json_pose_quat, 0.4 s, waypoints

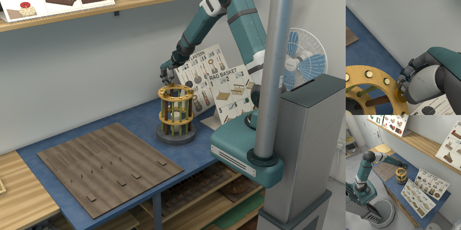R 632 -51 1095, 2 -9 -100, 100 2 2, 0, tips 20 56 114, 21 62 123, 4 57 124. Base. Camera -541 906 1764, 67 -56 -48, -65 -76 -2
{"arm": {"position": [0.632, -0.051, 1.095], "rotation": [0.042, 0.701, 0.711, -0.026], "gripper": 0.000, "thumb": [0.020, 0.056, 0.114], "index": [0.021, 0.062, 0.123], "middle": [0.004, 0.057, 0.124]}, "base": [0.000, 0.000, 0.000]}

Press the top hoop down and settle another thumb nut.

{"arm": {"position": [0.628, -0.051, 1.093], "rotation": [0.039, 0.702, 0.711, -0.027], "thumb": [0.019, 0.066, 0.109], "index": [0.020, 0.047, 0.118], "middle": [0.005, 0.039, 0.118]}}
